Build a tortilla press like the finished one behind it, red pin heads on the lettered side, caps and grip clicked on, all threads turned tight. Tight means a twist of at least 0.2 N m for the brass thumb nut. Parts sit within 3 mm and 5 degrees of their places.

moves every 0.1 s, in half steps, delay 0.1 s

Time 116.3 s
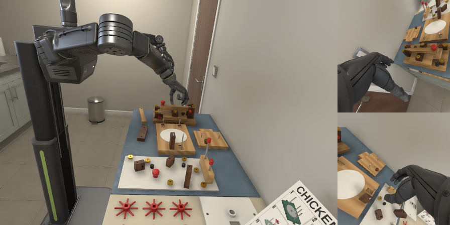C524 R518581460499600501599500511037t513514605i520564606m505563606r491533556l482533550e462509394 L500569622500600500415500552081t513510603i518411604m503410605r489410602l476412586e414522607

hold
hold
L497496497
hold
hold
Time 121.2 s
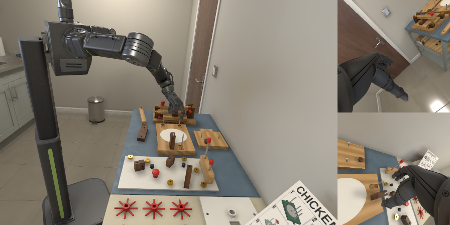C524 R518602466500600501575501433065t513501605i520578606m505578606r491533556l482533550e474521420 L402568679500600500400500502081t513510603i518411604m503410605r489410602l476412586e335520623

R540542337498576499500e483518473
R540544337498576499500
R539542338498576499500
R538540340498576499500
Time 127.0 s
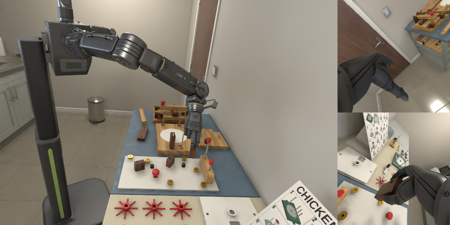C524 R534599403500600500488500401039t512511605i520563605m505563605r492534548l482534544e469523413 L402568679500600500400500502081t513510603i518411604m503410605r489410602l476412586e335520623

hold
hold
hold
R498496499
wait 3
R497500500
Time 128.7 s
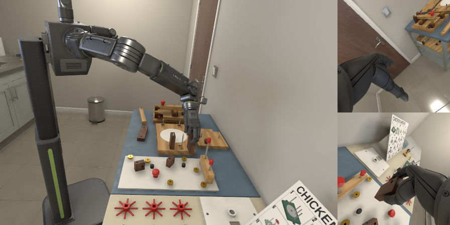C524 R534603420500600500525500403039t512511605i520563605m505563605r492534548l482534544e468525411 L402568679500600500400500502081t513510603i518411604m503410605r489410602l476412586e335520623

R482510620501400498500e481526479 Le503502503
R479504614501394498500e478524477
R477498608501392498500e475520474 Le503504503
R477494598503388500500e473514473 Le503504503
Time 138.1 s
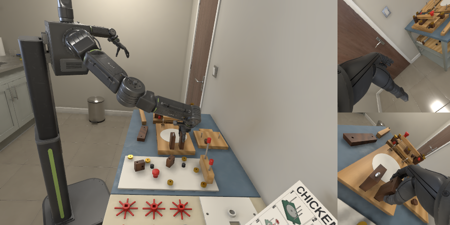C524 R530631464501600500489500599039t513511605i521563606m505563605r491536547l482535543e467562427 L402568679500600500400500502081t513510603i518411604m503410605r489410602l476412586e334520623

R498500499500494500500
R498500499500492500500
R497500500500492500500
R497500500t500516497m500492497
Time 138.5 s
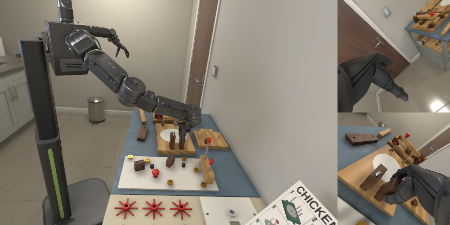C524 R530631464501600500486500599039t514511605i521563606m505563605r491536547l482535543e468563428 L402568679500600500400500502081t513510603i518411604m503410605r489410602l476412586e334520623

hold
R496500499500500500500
R497500497500504500500
R498500496500506500500
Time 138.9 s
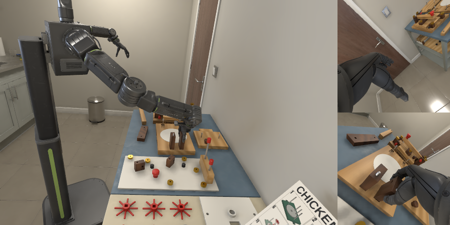C524 R530631464501600500484500599039t513511604i521562605m505562604r491536547l482535543e468563428 L402568679500600500400500502081t513510603i518411604m503410605r489410602l476412586e334520623

R499500494500508500500
R501500496501508498500
R500502497501502498500
R498502499500498500500
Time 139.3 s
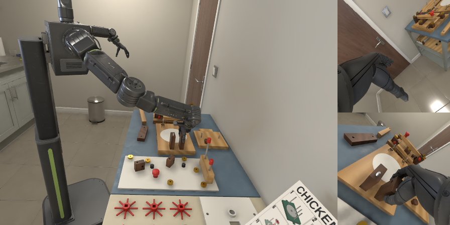C524 R530632464501600500489500599039t513511604i521563605m506562604r491536547l482535543e468563427 L402568679500600500400500502081t513510603i518411604m503410605r489410602l476412586e334520623

R497500500500496500500
hold
hold
hold
hold
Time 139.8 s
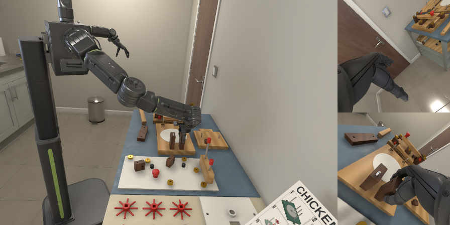C524 R530632464501600500487500599039t513511604i521562605m506562604r491536547l482535543e468563428 L402568679500600500400500502081t513510603i518411604m503410605r489410602l476412586e334520623

R498502499
R498504499
R498506499
R497506497
R497506497
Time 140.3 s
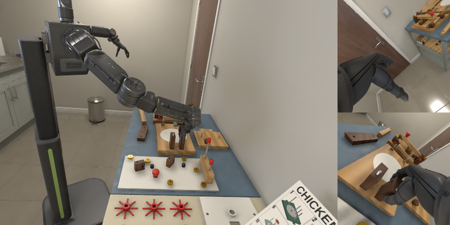C524 R530633464501600500487500599039t513511604i521562605m506562604r491536547l482535543e468563428 L402568679500600500400500502081t513510603i518411604m503410605r489410602l476412586e334520623

hold
R498502499
hold
hold
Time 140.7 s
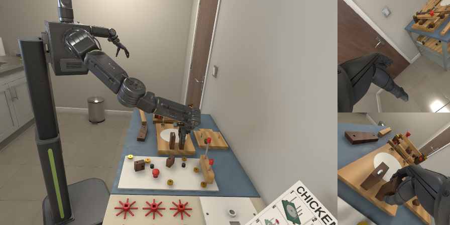C524 R530633464501600500487500599039t513511604i521562605m506562604r491536547l482535543e468564429 L402568679500600500400500502081t513510603i518411604m503410605r489410602l476412586e334520623

hold
Rt501508499i499496499m500496499
Rt500501500i500499500m500499500
Rt500499500i500501500m500501500
R498498499t500499500i500502500m500502500
R498478499t500498500i500502500m500502500
R497452497t500498500i500503500m500503500
R491424492501498498500t500493500i500510500m500509500r500500502l500499503e495460449
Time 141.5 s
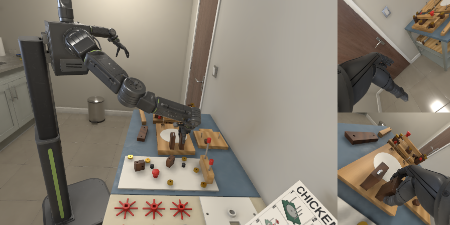C524 R530633464501600500487500599044t513508604i521565605m506565604r491536547l482535543e468563428 L402568679500600500400500502081t513510603i518411604m503410605r489410602l476412586e334520623

R478408479501496498500t500495500m500509501r500499503
R447412451502490494500t500498500r500499506l501497504
R412426421505484491500i499502500l501499504
R385450398506480487500
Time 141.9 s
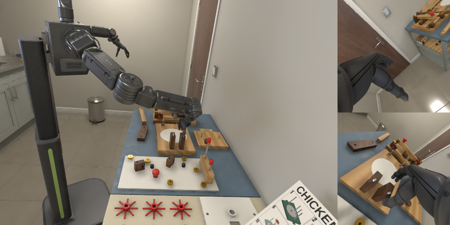C524 R528620462503600500485500599058t513503604i521574605m506574605r491535550l482534546e465555417 L402568679500600500400500502081t513510603i518411604m503410605r489410602l476412586e334520623

R371470392507476485500r500500502l500500502
R367486391507474485500e474300453 Le504502501
R370496391506474487500r500500501l500500501e477330481
R375512385504478485500r500500501e456398475 Le504498501
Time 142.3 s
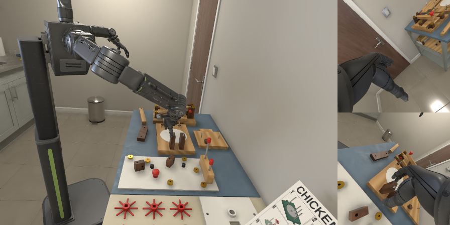C524 R508614445512599505472499596058t513504604i520575605m506574605r491534554l482533549e456528400 L402568679500600500400500503081t513510603i518411604m503410605r489410602l476412586e335520623

R380528384504480485500e436458461
R389558396506482487500r500499501e437512457
R400584411506482489500e448546463
R424596435504486493500e469566477 Le502502501
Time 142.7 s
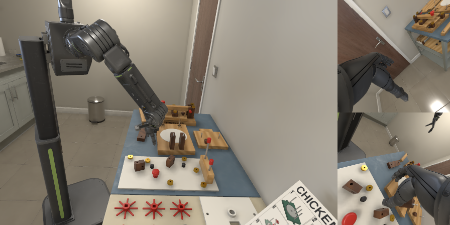C524 R489617428520598509461500592058t513504604i520575605m506574605r491534555l482533550e448516395 L402568680500600500400500502081t513510603i518411604m503410605r489410602l476412586e335520623

R446592456501490496500e483570486 Le502502501
R471574476500494497500e494558495 Le502500501
R485552487e499544502
R492530494e503526503
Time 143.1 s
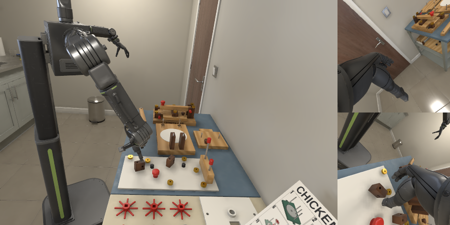C524 R479632419523597512456499590058t513504604i520575605m506574605r491534556l482533550e444526392 L402568679500600500400500502081t513510603i518411604m503410605r489410602l476412586e335520623

hold
R497504497
hold
hold
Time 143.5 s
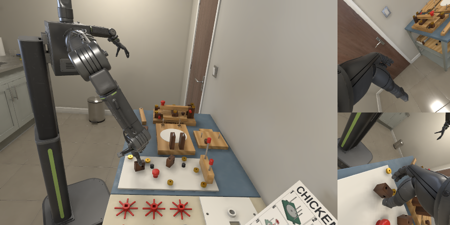C524 R478636419523597512455500589058t513504604i520575605m506574605r491534556l482533550e444530392 L402568679500600500400500502081t513510603i518411604m503410605r489410602l476412586e335520623

hold
hold
R497510500t500503500i500498500m500498500
R497516500t500506500i500496500m500495500
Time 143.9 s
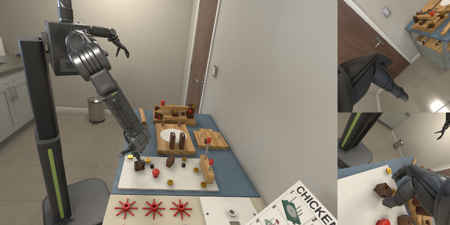C524 R478636419523597512455500589058t513504604i520575605m506574605r491534556l482533550e444530392 L402568679500600500400500502081t513510603i518411604m503410605r489410602l476412586e335520623

Rt500506500i500496500
Rt500506500i500496500m500495500
R498502499t500505500i500496500m500495500
Rt500504500i500495500m500495500
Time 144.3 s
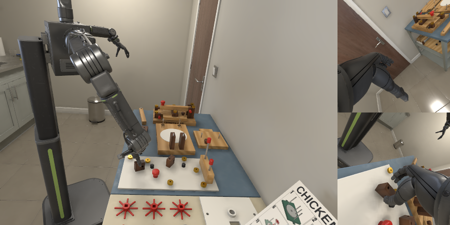C524 R478638419523597512455500589046t513511604i520570605m506568606r491534556l482533550e445531393 L402568679500600500400500502081t513510603i518411604m503410605r489410602l476412586e335520623

Rt500504500i500495500m500495500
Rt500504500i500495500m500494500
Rt500504500i500495500m500495500
Rt500503500i500495500m500494500
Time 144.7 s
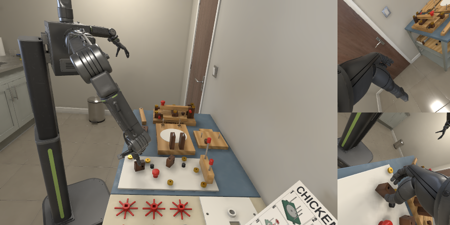C524 R478638419523597512455500589035t513516604i520564606m506561606r491534556l482533550e445532393 L402568679500600500400500502081t513510603i518411604m503410605r489410602l476412586e335520623

Rt500504500i500495500m500494500
Ri500494500m500494500
R498500499498500499500t500504500i500494500m500494500
Rt500504500i500494500m500494500
